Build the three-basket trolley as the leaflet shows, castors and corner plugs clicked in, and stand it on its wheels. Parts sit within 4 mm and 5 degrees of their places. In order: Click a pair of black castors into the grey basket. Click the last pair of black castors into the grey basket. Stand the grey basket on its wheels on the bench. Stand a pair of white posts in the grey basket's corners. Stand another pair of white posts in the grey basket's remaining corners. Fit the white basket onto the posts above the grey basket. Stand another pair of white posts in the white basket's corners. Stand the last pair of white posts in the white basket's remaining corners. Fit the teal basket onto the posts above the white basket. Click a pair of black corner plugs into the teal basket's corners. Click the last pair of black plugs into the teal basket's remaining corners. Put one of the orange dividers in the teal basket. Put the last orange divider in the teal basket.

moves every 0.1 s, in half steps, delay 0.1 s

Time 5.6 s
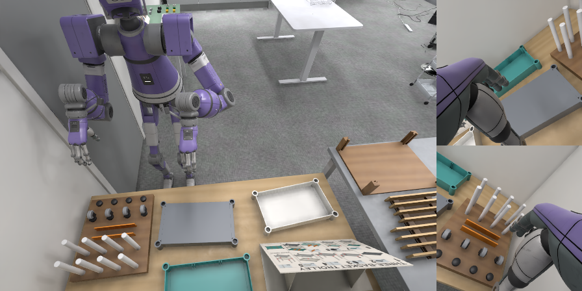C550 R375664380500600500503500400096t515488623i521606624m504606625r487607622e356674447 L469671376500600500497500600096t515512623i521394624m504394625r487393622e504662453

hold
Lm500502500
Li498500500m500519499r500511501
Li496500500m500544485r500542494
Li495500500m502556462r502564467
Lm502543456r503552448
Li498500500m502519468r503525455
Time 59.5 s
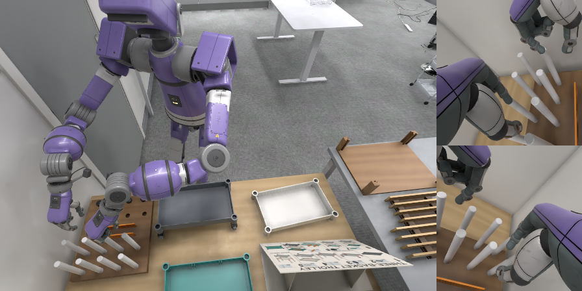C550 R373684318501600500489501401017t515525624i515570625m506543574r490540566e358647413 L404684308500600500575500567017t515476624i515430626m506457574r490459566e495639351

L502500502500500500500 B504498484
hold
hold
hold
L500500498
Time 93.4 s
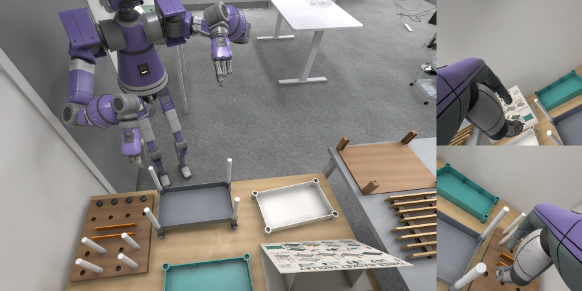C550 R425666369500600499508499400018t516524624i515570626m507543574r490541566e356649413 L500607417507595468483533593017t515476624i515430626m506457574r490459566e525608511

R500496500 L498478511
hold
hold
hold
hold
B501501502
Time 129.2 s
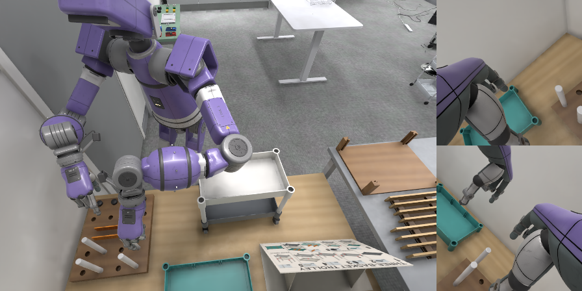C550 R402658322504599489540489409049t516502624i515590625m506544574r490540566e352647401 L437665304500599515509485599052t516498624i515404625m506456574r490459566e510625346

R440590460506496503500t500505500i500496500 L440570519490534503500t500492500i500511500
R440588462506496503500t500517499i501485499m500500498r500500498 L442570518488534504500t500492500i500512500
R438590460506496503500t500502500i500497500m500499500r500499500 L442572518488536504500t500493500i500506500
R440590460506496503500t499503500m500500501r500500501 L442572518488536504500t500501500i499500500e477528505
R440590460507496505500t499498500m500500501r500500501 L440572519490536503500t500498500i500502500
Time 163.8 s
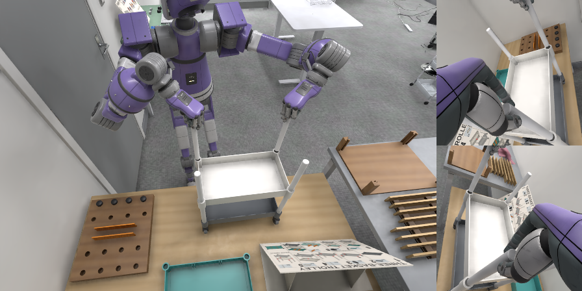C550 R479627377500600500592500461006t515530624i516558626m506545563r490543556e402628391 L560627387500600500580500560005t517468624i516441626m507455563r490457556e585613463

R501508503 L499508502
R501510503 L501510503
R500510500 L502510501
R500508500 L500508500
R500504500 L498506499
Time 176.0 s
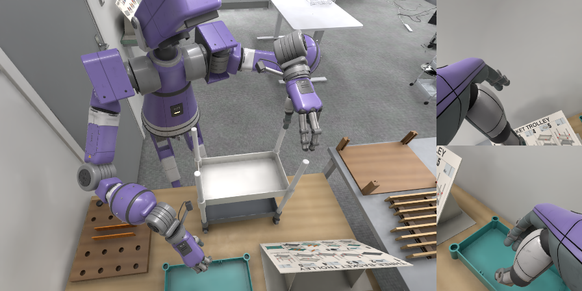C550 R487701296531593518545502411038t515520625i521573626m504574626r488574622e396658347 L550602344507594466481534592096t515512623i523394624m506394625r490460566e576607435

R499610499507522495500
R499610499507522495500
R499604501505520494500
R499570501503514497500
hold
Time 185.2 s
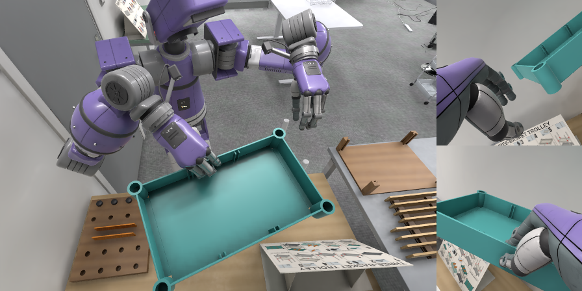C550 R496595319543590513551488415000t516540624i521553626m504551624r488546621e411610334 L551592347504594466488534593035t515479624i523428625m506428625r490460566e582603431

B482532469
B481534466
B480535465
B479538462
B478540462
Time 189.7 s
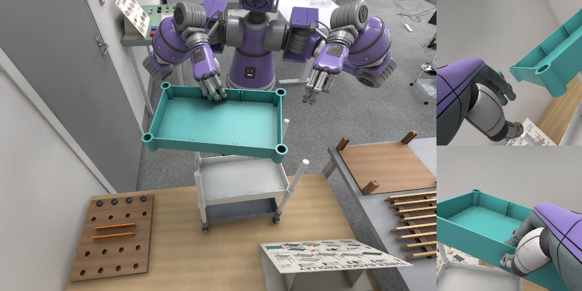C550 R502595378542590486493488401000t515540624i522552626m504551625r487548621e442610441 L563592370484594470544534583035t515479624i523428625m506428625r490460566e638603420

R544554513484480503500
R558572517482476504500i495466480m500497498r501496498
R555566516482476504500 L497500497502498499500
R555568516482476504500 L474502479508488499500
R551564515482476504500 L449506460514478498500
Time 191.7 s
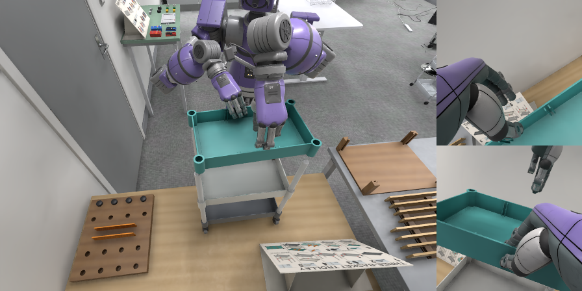C550 R519617383542589482519472406000t515539624i522552626m504552625r487549622e443628445 L525597339500600507487493599035t515479624i523428625m506428625r490460566e571582404

hold
L498500501
R496496499t500537478r501493497 L498500501
hold
hold
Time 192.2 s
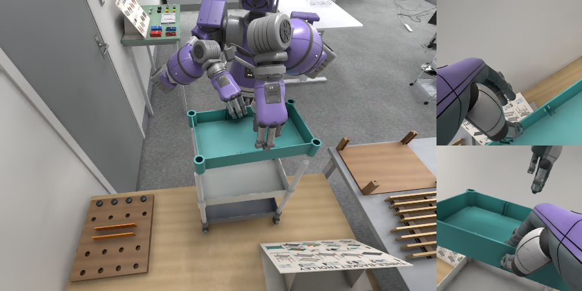C550 R519617383542589482519472406000t515539624i522552626m504552625r487549622e443628446 L524597339499600507487493599035t515479624i523428625m506428625r490460566e572582404

hold
L509528501499492503500t500495500i500504500m500504500
L518558503499486504500t500494500
L517576501i500504500m500505500e539552483
L508570499500496500500t500495500i500504500m500505500
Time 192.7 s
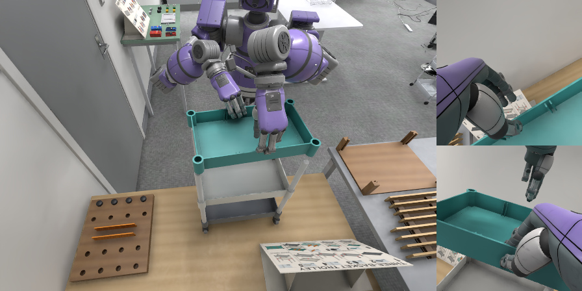C550 R519617383542589482519472406000t515539623i522552626m504551625r487549622e443628446 L526605339497600506482493598028t515474625i523431625m506431625r490460566e575587403

L500556500t500496500i500504500m500505500
L499546503t500496500i500504500m500505500
L501526502t500496500i500504500m500505500
L500512500t500495500i500504500m500505500
Li500504500m500505500
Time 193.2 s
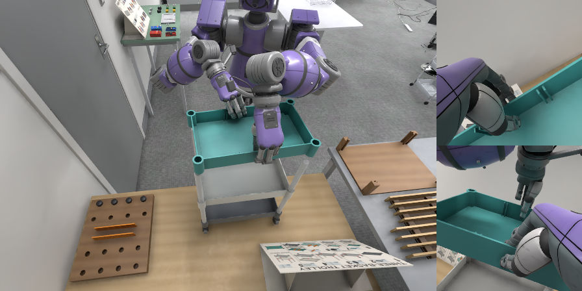C550 R519617383542589482519472406000t515539623i522552626m504551625r487549622e443628446 L527616339498600506481493598015t515468625i523437625m506438625r490460566e580596401

Lt500495500i500505500m500505500
Lt500495500i500505500m500505500
Lt500495500i500505500m500505500
Rt501537479i495466480r502492496 Lt500495500i500505500m500500499
Lt500495500i500505500m500499500
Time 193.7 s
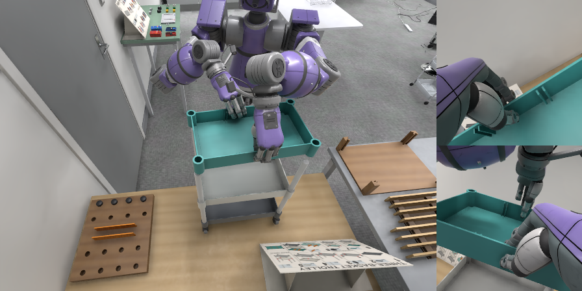C550 R519617383542589482519472406000t515539624i522552626m504551625r487549622e443628446 L527616339498600506481493598002t516461625i524444626m506444626r490460566e580596401

R500498500 Lt500493497i499504498m500505497r500500499
Lt502477489i497511494m499514494r500500497
Lt505464478i495519490m498520489
Lt506461475i496521489m498520488r500500497
Lr500500497
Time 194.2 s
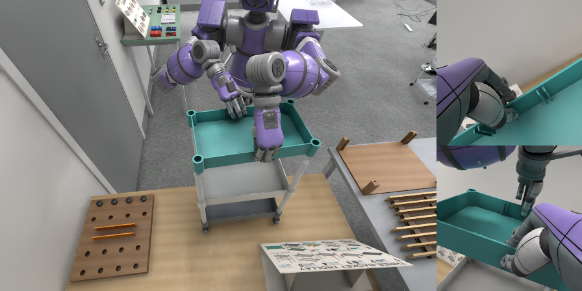C550 R519617383542589482519472406000t515539624i522551626m504551625r486548622e443628446 L527616339498600506481493598000t516458624i527446625m507446625r490460564e580596401

Li492518491m497519489r500500497
Lt506462476i496520490r500500497
Lr500500497
L503500501
Lr500499497
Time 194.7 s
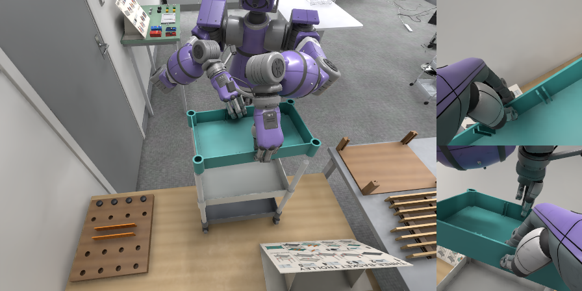C550 R519617383542589482519472406000t515539624i522551626m504551625r486548622e443628446 L527616339498600506481494598000t515458623i522446625m507446625r490460559e580596401

hold
hold
R503518501497508499500 L492520501500506500500r500499499
R503534501497514497500 L485536499502512499500
R503530501 L487532498
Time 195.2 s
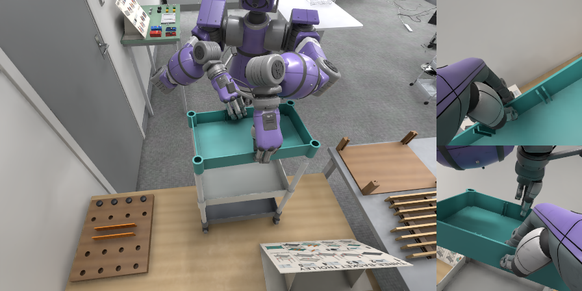C550 R519619383542589481516472406000t515539624i521551626m504551625r486549622e443629446 L526619339498600506484494599000t515458623i522446625m507446625r490458556e580597401

R500508500497504499500 Lm497520488r500499499
L498500501500500500500
L501500502
hold
L500500500500500500500
R500498500
R500500500 L501502502
R500504500 L501506502
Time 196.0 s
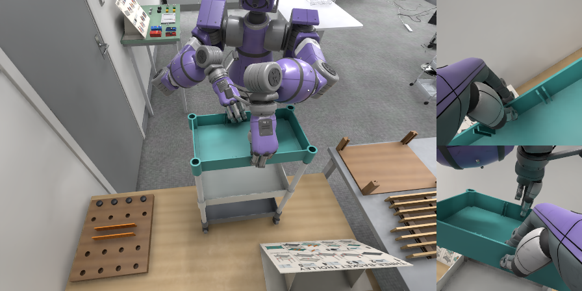C550 R519622383542588479513472405000t515539624i521551626m504551625r486549622e443632447 L525621338499600507487493599000t515458623i522446625m507446625r490457555e580599401

R500506500 L500508500
R500508500 L500510500
R500508500498500501500 L500510500
R500510500r503491496 L503512501
R500510500 L503510501
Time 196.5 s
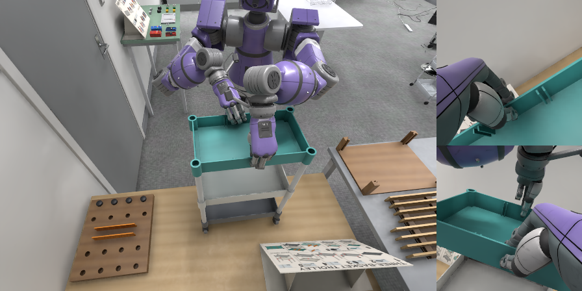C550 R519624383542588480513472405000t515539624i521551626m504551625r486549622e443633448 L525624339499600507487493599000t515458623i522446625m507446625r490457555e580600401

R500510500 L500512500
R500510500 L498512501
R500510500 L498512501
R500510500 L501510502
R500510500 L501512502
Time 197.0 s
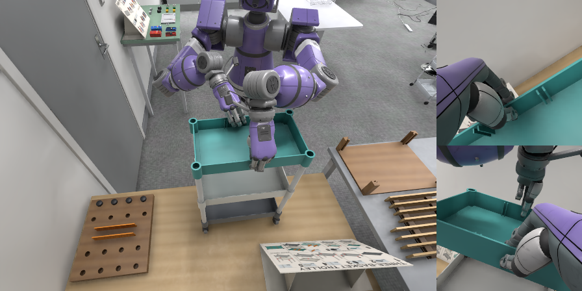C550 R519627383542588480513472405000t515539624i521551626m504551625r488548622e443635449 L525627338499600507487493599000t515458623i522446625m507446625r490457555e581602401

R500510500 L501512502
R500510500 L500510500
L500506500
Lt505463477i497519491m497521488
hold
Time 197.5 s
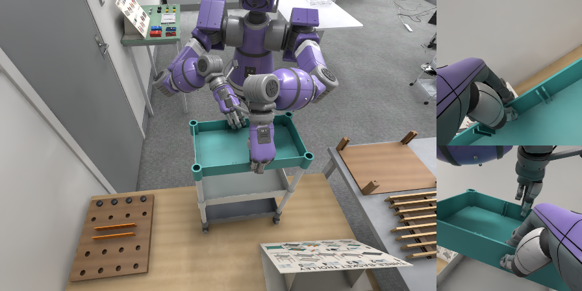C550 R519629383542588479513471405000t515539624i522551626m504551625r488548622e443636450 L525629339499600506487493599000t515458623i522446625m507446625r490457555e581604401

hold
Li494515493
R502502499 L503504501
R511502501 L511504503
R523502501 L524504503
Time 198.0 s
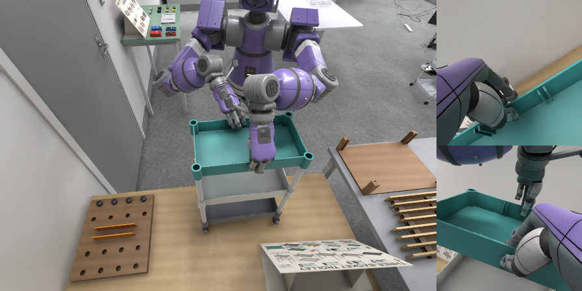C550 R520629383542588480513472405000t515539624i521551626m504551625r488548622e443636450 L525629339499600506487494599000t516458624i526447625m507446625r490457555e581604401

R541502504 L539504504e542504499
R554502506 L554504506t505462476i493516492
R567504506 L566504508
R576504507t502537480r502490494 L574506508i495518491
R576504507e552500466 L576506509i501521490
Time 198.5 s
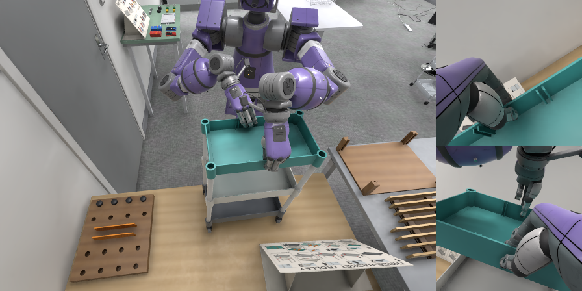C550 R531629384542588479513472405000t515539624i521551626m504551625r488548622e450637445 L536629340498600506487494599000t515458623i517446624m506446625r490457555e592605401

R574504508e551498469 L574506508
R565504506 L565506506i495517492
R556504505 L554506506
R543504503 L541506504
R525504500r502492495 L523506501t504461476i494515492
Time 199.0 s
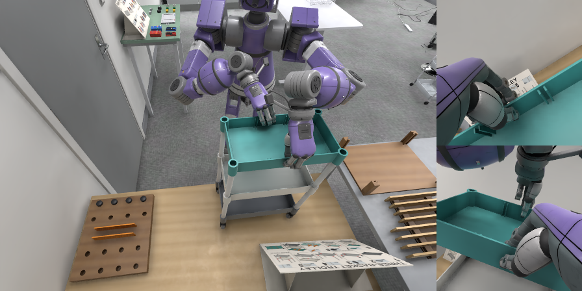C550 R547629387542588480513472405000t515538624i521551626m504551625r487548622e462637437 L552629342498600506487494599000t517459624i526447625m507447624r490457555e606608404

R501504497 L500506500
R484504495 L482506497
R475504493 L475504495i499519491
R477504495 L478504497i500520490
hold
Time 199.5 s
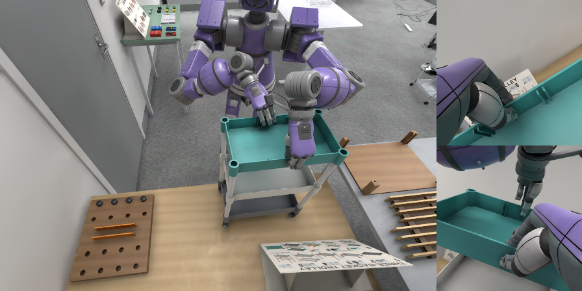C550 R545629386542588480513472405000t515539624i521551626m504551625r487548621e462637437 L551629342499600507487493599000t515458623i521446624m507446625r490457555e606608404

Li497517491m498520487
L500504500
R499502498 Li496515492
Li493513494m499519488
hold
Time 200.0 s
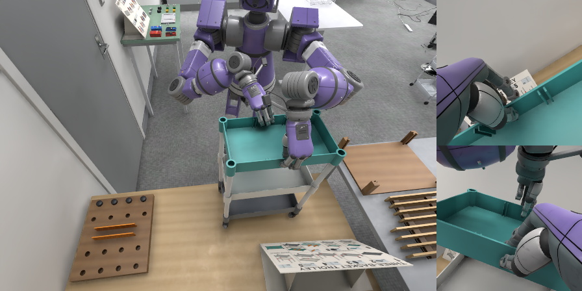C550 R544629386542588480513472405000t515539624i521551626m504551625r487548621e461637438 L550629342498600507487493599000t516459624i529447624m506447624r490457555e604608403

R501504497500500500500t500526489i497477489m500499500r501495497 Lt502473487i495509497m500513493
Rt500506498i499494498r500499499 Lt501494498i501503499m500504498
R501502497t500499500i500501500m500501500r500501500 L502502499t501501500i503501499m499500500
Rt500499500i500501500m500502500r500502500 L500500500t500502500i502500499m497499500
R501500497t500499500i500502500m500503500r500502500 Lt500502500i501499500m499499500
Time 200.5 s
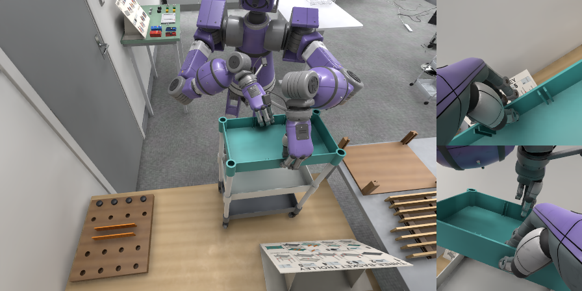C550 R544629386542589480513472405001t516535624i521552626m504551625r487549621e461637438 L550629342498600507487493599000t516461624i529446624m506445625r490457555e604608403

R500498500t500500499i500504500m500503500r500503500 L500498500t500502500i501498500m499498500
R501486502t500496499i500511499m500507500r500509500 L500488500t499507500i500493500m499493500r500501504
R501456502t500491499i500519498m500512500r500511500 L502462499t499513500i498487500m500487500r500503506
R503428497501498502500t499487499i500515497m500514500r500515500 L508438499i496488501r500502508
R508420485503492510500t500492500i500511499r501513500 L525432500500502500500i497492501e511460503
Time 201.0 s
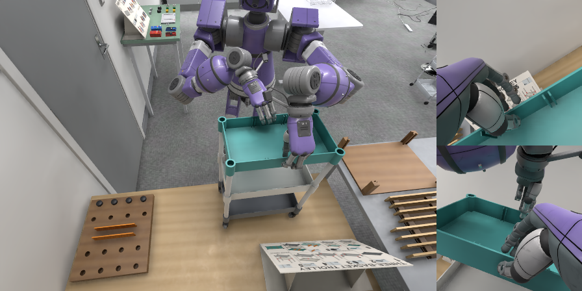C550 R544623386542588480514472405019t515528624i521564625m504562625r487559621e462635436 L550624342499600507487493599019t515471624i528436624m506436625r490459560e604606403

R514428472503486516500t500498500i500503501e514406460 L544442501500504500500i497497501r500500504
R521442462504482520500t500502501e514398464 L563450501500504500500i498499500r500500503
R523456459505480522500 L570458501500506500500m500499500
R524462457505478523500i500499500 L576460501500506500500
R522468464505480522500 L568466501500504500500
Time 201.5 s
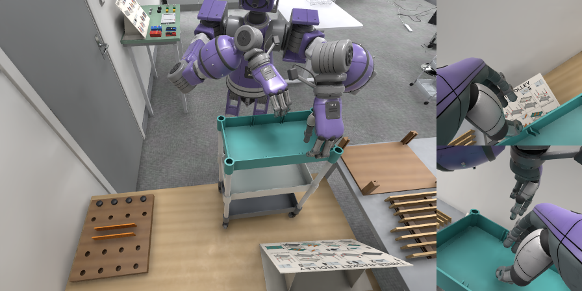C550 R548608378530595489531479407031t515524624i521570625m504569625r488570621e467613427 L563610342499600506491493599029t515476624i524431625m506431625r490460566e610598405

R512480479502488512500 L542480501500502500500
R504494492499496504500
hold
hold
R500500500
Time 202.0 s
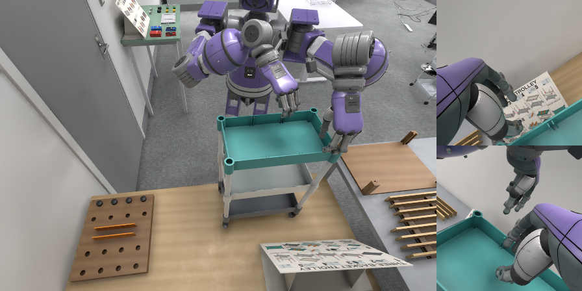C550 R550605374523597492539483410030t515524625i521569625m504569625r488570621e473606424 L571606342499600506492493599030t515476624i524431625m506431625r490460566e616597407

hold
R503500501
L499502498
hold
hold
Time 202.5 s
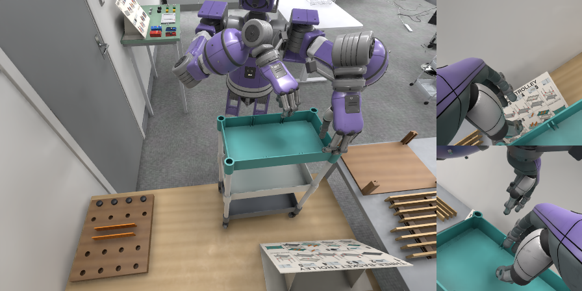C550 R550605374523597492539483409030t515524625i521569625m504569625r488570621e473606424 L571606342499600507492493599030t515476624i524431625m506431625r490460566e616597407

hold
B501499499
B504497497
B509493492
B516488486
B523482480
